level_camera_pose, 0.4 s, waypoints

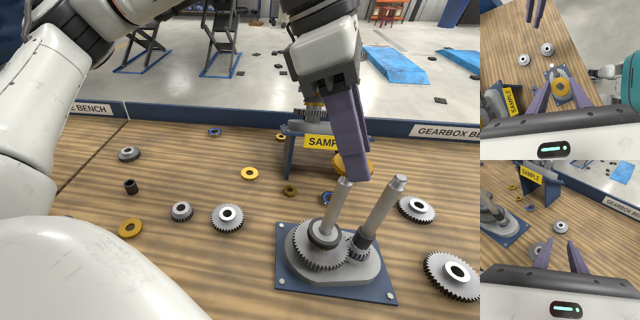R 472 309 198, -25 68 69, 94 0 34, 37. L 153 190 231, 42 89 -18, -39 0 -92, 49. Base. Head 40 40. Camera 455, 0 65 76, 100 0 0
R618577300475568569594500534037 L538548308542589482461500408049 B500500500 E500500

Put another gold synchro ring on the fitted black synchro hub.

R618577299 L538567308542589482461500408039
